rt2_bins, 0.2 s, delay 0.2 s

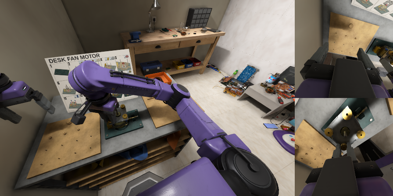R 395 26 112, 0 0 -100, -55 -83 0, 21. L 478 269 178, 0 0 -100, 0 -100 0, 94. Base. Head -23 46. Camera 124 -31 477, 64 -27 -72, -39 -92 0

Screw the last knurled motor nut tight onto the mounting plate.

0 128 128 128 128 128 41 254 128 128 128 128 128 128 0 128 128 128 128 128
